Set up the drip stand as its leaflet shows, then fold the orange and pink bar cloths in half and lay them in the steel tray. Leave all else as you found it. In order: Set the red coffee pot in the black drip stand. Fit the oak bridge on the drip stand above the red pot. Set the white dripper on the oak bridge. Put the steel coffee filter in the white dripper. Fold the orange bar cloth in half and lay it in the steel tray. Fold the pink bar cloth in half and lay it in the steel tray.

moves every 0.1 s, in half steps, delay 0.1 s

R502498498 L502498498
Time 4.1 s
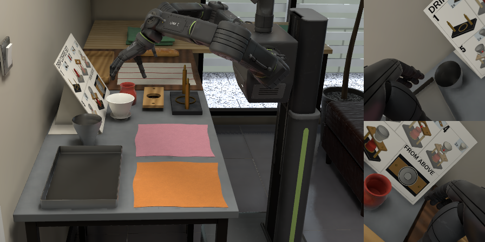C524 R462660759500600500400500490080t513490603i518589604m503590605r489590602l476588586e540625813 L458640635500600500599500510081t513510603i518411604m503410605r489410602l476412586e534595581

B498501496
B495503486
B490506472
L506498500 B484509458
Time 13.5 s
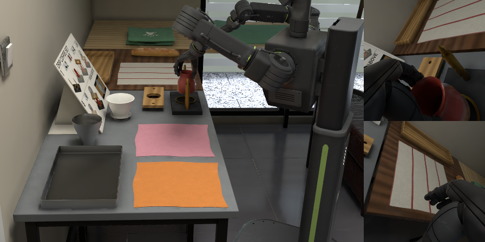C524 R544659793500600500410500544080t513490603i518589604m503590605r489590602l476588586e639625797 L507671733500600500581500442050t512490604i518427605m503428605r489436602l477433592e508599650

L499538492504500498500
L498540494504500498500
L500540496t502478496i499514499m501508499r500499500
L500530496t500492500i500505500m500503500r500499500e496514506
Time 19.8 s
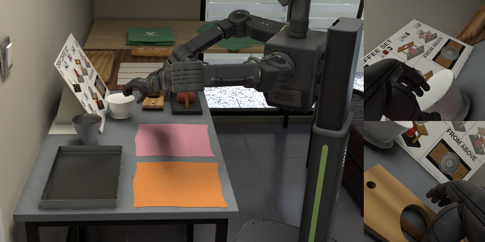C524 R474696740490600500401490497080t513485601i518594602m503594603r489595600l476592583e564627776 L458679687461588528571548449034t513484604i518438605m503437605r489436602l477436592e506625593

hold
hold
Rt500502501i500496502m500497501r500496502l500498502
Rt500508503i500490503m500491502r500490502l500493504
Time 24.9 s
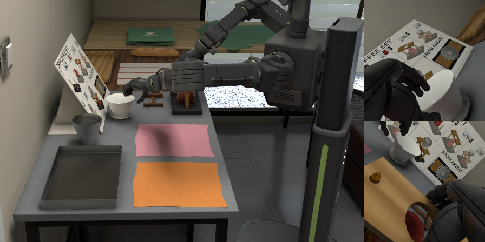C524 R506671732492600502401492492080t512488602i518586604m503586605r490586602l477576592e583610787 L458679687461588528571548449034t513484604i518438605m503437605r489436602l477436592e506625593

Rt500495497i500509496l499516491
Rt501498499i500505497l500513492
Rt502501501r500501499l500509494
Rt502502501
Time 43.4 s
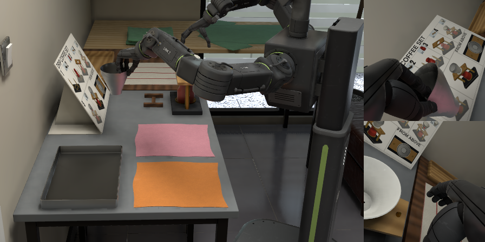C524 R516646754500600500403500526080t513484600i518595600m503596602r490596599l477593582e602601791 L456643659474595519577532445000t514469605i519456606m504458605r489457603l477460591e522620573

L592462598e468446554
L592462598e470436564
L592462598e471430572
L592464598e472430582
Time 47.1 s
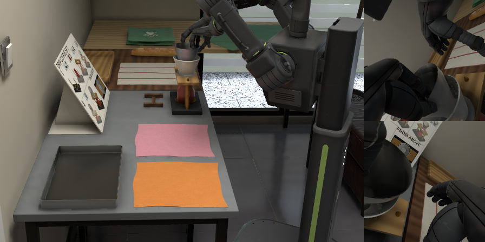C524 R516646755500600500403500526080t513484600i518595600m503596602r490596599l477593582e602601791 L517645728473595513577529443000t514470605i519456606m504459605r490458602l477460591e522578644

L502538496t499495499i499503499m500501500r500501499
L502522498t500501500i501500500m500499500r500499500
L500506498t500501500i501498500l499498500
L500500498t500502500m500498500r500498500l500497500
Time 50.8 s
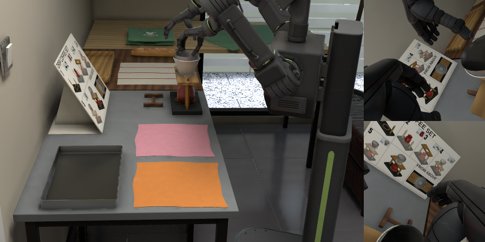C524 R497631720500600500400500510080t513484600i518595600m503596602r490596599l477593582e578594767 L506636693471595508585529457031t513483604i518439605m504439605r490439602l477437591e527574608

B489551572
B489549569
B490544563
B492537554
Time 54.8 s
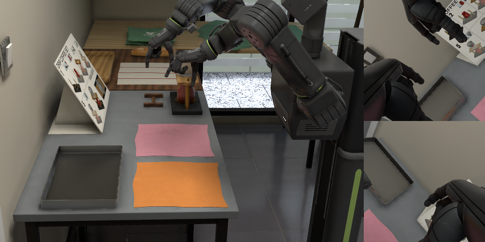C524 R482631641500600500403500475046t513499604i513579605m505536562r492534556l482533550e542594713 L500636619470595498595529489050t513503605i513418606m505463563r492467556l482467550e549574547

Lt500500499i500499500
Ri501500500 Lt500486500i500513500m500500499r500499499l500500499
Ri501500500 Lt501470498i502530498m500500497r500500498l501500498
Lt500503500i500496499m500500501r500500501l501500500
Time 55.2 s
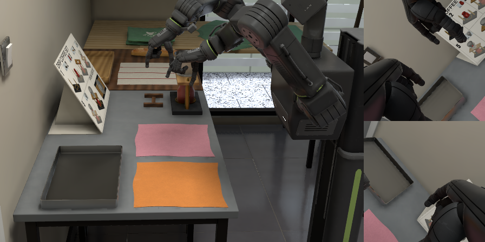C524 R482631641500600500403500475045t513500604i512579605m505536562r492534556l482533550e542594713 L500636619470595498595529489040t513497605i513425607m505463562r492466555l482467550e549574547

Lt500514499l500500501
Li499482499m500500502
hold
hold
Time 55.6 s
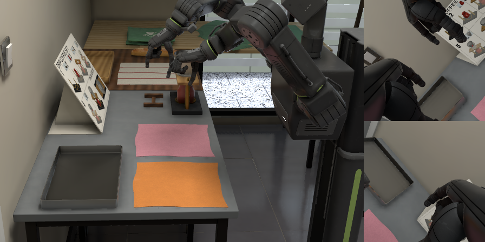C524 R482631641500600500403500475045t513500604i513579605m505536562r492534556l482533550e542594713 L500636619470595498595529489042t513497605i513423606m505463562r492466556l482467550e549574547

hold
R507518486500502500500 L503516478500498498500
R514540475500504500500 L503534456500498494500
R519566459500506500500 L501556426501496492500
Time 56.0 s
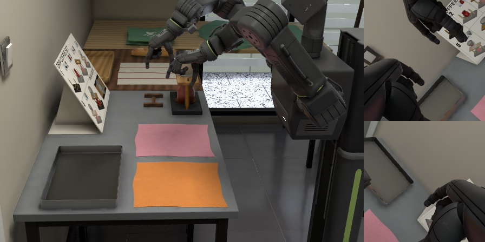C524 R483633640500600500403500475045t513500604i513579605m505536562r492534556l482533550e542594713 L500637617471596498595529489045t513500604i513421605m505463562r492466556l482467550e549574546

R521580451500508500500 L502572408503496488500e493534427
R526588446500510500500 L503582396503494488500e495540420
R528590446500510500500 L503584394501494486500e500546416
R528590446500510500500 L505586392501494486500e502552414
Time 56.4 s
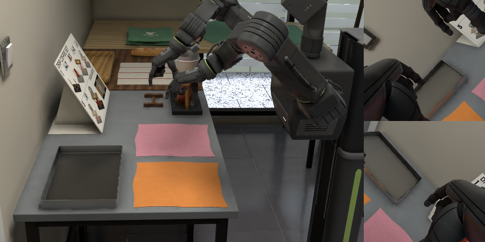C524 R486646632500600500402500480045t513500604i513579605m505536562r492534556l482533550e537595709 L500649602477597499597523492045t513500604i513421605m505463562r492466556l482467550e548580535

R528592446500508500500 L503586394501494486500e508558412
R528592446500508500500 L503586394501494486500e508574406
R526594446500508500500 L503586394501494486500e515592399
R526592446500510500500 L503586394501494488500e523612393
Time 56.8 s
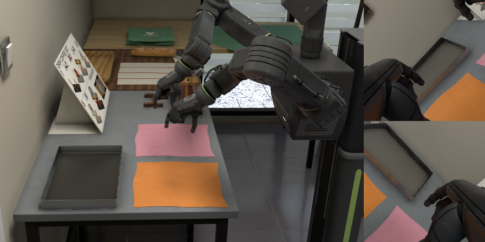C524 R491664622500600500401500486045t513500604i513579605m505536562r492534556l482533550e528598697 L500666582486599499599514496045t513500604i513421605m505463562r492466556l482467550e550594515

R526592446500510500500 L503588394501494488500e535626394
R528592446498510500500 L503588392501494488500e551628401
R528592448498510500500 L503586392501494488500e562618418
R527592450498510500500e464540413 L503584394501494488500e571602431
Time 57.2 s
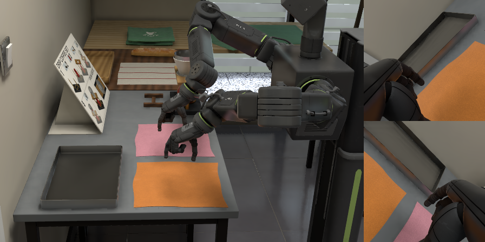C524 R495678614500600500400500491045t513500604i513579605m505536562r492534556l482533550e521603688 L501679566492600500600508499045t513500604i513421605m505463562r492466556l482467550e554609501

R525590454500508500500e470542416 L505584402501494488500e568588446
R521580461500506500500 L503576420501494490500e550568467
R514570473 L504570442501496492500e529544484
R509560487 L502560468
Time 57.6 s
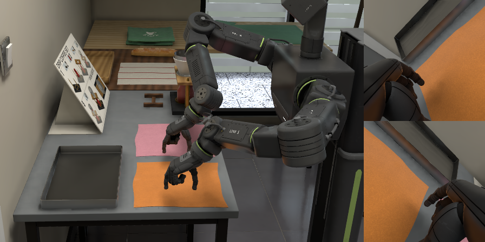C524 R499695605501600501400501496045t513500604i513579605m505536562r492534556l482533550e515612672 L501695549500600501600500502045t513500604i513421605m505463562r492466556l482467550e567627490

R504550496498502502500 L501552484
R504532500 L502534494
R502516500
R502504500500500500500
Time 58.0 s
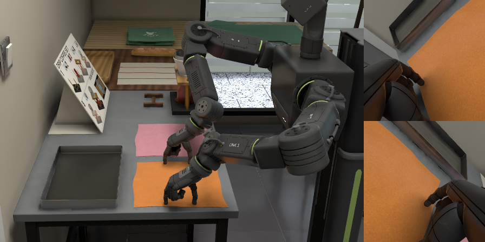C524 R499701605500600500400500497045t513500604i513579605m505536562r492534556l482533550e514617669 L501701547500600500600500502045t513500604i513421605m505463562r492466556l482467550e567629490

hold
Li500501500
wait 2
R502504502 L502506502i500502500
R502506502t500505500i500495500 Lt500495500i500507500
hold
Rt500506500i500494500 Li500507500
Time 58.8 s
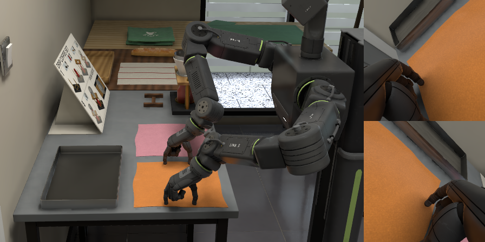C524 R499701605500600500400500497045t512500604i512579605m505536562r492534556l482533550e514617669 L502701547500600500600500502044t512499604i512422605m505463562r492466556l482467550e567630490

Ri500493500 L500506500t500494501i500508501
Rt501507501
Ri501497501 Li500503501
Rt501506501i501493501 L502506500t500495500i500502500
Rt501511501i501488501m500500498r500500498l500500499
Rt501515500i501483500m500500497l500500498 Li500501500
Rr500500497 Lt500494501
Rm500500497l501500498
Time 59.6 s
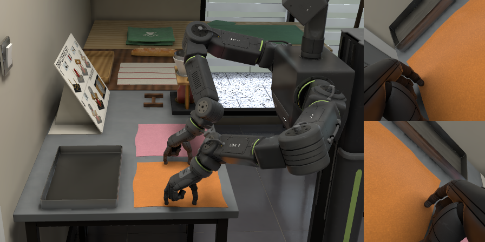C524 R499701605500600500400500497041t512502604i512575605m505536561r492534554l482533549e514617669 L502701547500600501600500502044t512499604i512422605m505463562r492466556l482467550e567630490

Rt501513500i501488500r500500498l501500498
Rt501513499i501488499m500500497r500500498 Lt500495500
Rt501513499i501488499r500500498l500500498 L500504500
R502506502t501513499i501488499m500500497r500500498l500500498
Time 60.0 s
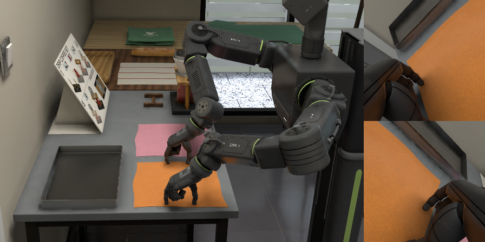C524 R499701605500600500400500497032t512508605i513569605m505537557r492534552l483533547e514617669 L502701547501600501600499502044t512499604i512422605m505463562r492466556l482467550e567630490

Rt501513499i501488499r500500498 L500506500
Rt501513499i501488499m500500498r500500498l500501498 Lt500494501
Rt501512498i501488498m500501498r500501498
Rt501512498i501489498
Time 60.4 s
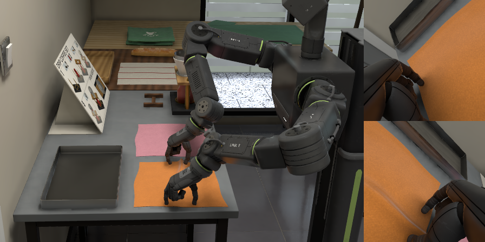C524 R499701605500600500400500497020t513516604i513561605m505537554r492534549l482533544e514617669 L502701547500600501600500502044t512499604i512422605m505463562r492466556l482467550e567630490

Rt501512498i501491498l500501499 Lt500495500
Rt501512498i501495499r499501499
R496504502i500497500 L500504500t501500500i500503501
Rt501513498i500497500l500501500 Lt501494501i501508501r500500499
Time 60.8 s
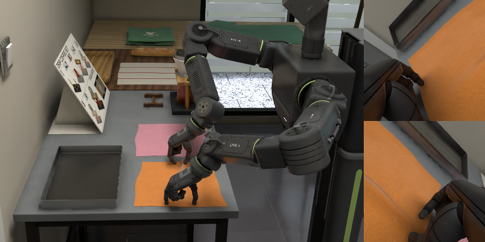C524 R500701605501600500400501497013t513518604i514550603m505537553r492535548l482534543e514617669 L502701547500600501600500502044t512499604i512422605m505463562r492466556l482467550e567630490

R500500500500500500500t500499501i499504503m500499509r500499508l500498507 L500500500t500489501i501513501m500500497r500500498l501500498
Ri499503502 Lt500486500i501516500r500500497
Ri499500501r500499506
Ri500498501 L502502502t501489499i501511499m500500497r500500498l500500498
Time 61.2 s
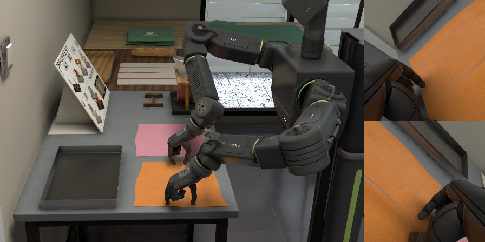C524 R500701605502600500400502497012t512518604i514550605m505536560r492534554l482533548e514617669 L501701546500600500600500502036t513494605i513428606m505463560r492466554l482467548e567630490

Ri500498501m500500501 Lt501489499i501512499r500500498
Ri500497501 Lt501489499i501512499m501500497r500500498l500500498
Ri500495500 Lt501490499i501511499
R502506502i501494499 Lt500495500i500506499
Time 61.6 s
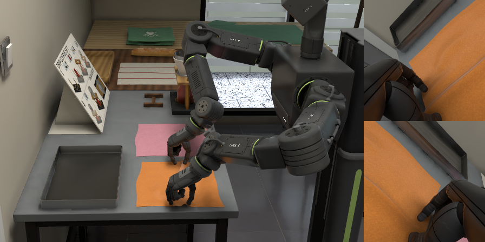C524 R499701604501600500400501497012t512517605i513548606m505536562r492534555l482533550e514617669 L501701546500600500600500502020t513483604i513438605m505463557r492467551l482467546e567630490

Ri501493499 L504504502t499503501i499499500m500500506r500500505l500500504
R504508502t500504500i501496499 L504506502t499499501
Rt500510498i501492497m500500499r500500499 Lt500498501
Rt501515497i502489496m500500497r500500498l501500498 Lt500497500
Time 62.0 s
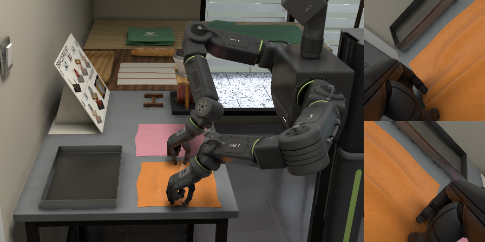C524 R499701604501600500400501497010t513517605i514544606m505536562r492534555l482533550e514617669 L501701547500600500600500502014t513479604i513439605m506464561r492467555l482467549e567630490

Rt501517496i502489495r500500497 Lt500497500
Rt501516497m500500497 L500508500t500497500
Rm500500497r500500498l501500498
Rt501516497r500500498 Lt500497500
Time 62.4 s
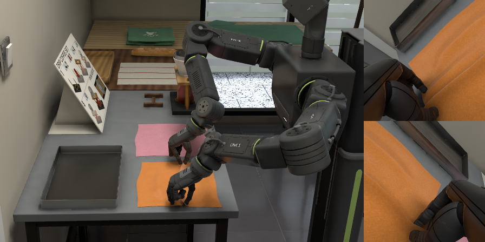C524 R500701604502600500400502497002t512521604i516534602m505536559r492534553l482533548e514617669 L502701547500600501600500502013t513476604i512438605m506463562r492467556l482467550e567630490

Rm500500497r500500498l500500498 L498506500t500496500i501500500
Rt502517497i501493497r500500498l500500498 Lt500497499i501504499r500500499
Rt502517496m500500498r500500498 Lt500493498i501509499m500500498r500500498l500500499
Rm500500498r500501498l500501498 Lt501489497i501512498m500500497r500500497l501500498
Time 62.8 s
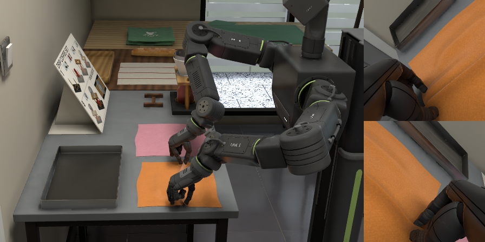C524 R500701604502600500400502497001t512521605i516534602m505536556r492533550l482533545e514617669 L502701547500600501600500502013t513476605i513438605m506463562r492467556l482467550e567630490

R496506504m500501498r500501498
L498506502t501488497i501507499m500500497r500500497l501500498
Rm500501499r500501499l500501499 L498506502t500489497l500500498
Li500504499m500500497r500500498l500500498
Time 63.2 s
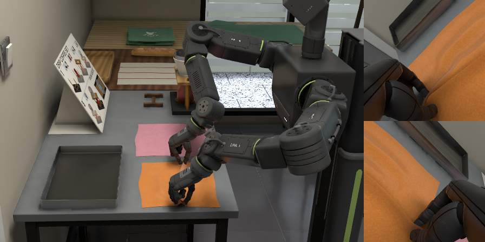C524 R500701604502600500400502497002t512522605i515535603m505537553r492534548l482534544e514617669 L502701546500600501600500502003t514471603i514448604m506463559r492467552l483467548e567630490

Lt500492498i500505499r500500498l500500498
Rr500501499l500501500 Lt500492498m500500497r500500498
Lr500500498l500500498
Lt501491497i501506498m500500498r499499498l500499498
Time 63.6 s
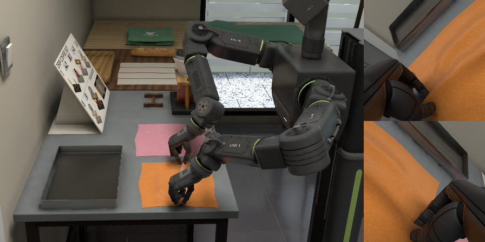C524 R500701604502600500400502497002t512522605i515535603m505538553r492535547l482535543e514617669 L502701547500600501600500502000t513469603i513449604m506463555r492467550l482467545e567630490

Lm500499498
hold
Li501505499r500499499l500499499
L498506502
Lr500499499
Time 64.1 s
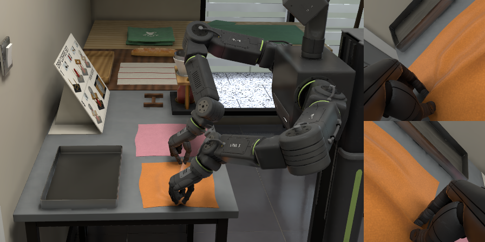C524 R500701604502600500400502497002t512522605i515535603m505538553r492536547l482535543e514617669 L502701547500600501600500502000t513468603i514450604m506462552r492465547l482465543e567630490

Lr500499500
hold
Lr500499500
hold
hold
R500500502500500500500
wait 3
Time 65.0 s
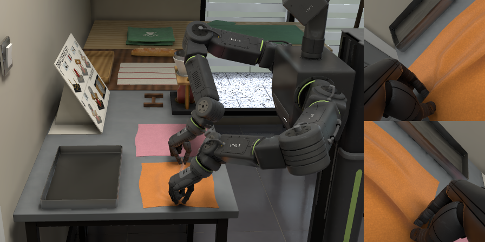C524 R500701604502600500400502497001t512523604i516535603m505538553r492536547l482535543e514617669 L502701547500600500600500502000t513469603i514450604m506462552r492464547l482465543e567630490

hold
Rt502515496
Ri502492496
hold
Ri502492496
Rt502512497i501497498m500500502r500500501l500499501
Rt501506499i499508502m500499506r500499503l501498504
Rt501501500i498517502m500500507r500498507l500499504
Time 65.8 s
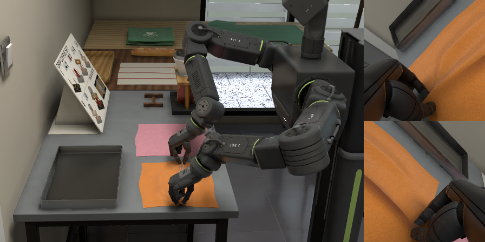C524 R500701604502600500400502497000t512525604i515537603m505538554r492536548l482535544e514617669 L502701547500600500600500502000t513469603i514450604m506462552r492464547l482465543e567630490

Rt500498500i497517502m500500505r500499504l500499503
Ri498513501m500500504
Rt500497500i498509500r500500502l500500501
Ri499507500l500500501
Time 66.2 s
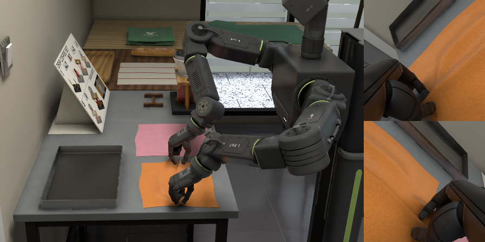C524 R500701604502600500400502497008t512524604i513553605m505537562r492534553l482533547e514617669 L502701547500600500600500502000t513469603i514450604m506462552r492464547l482465543e567630490

Rt500498500i499507500l500500501
R500498502t500493500i499512500r500500502l501499502
R498494502t501486500i500518499
R492494501t500483500i500522499
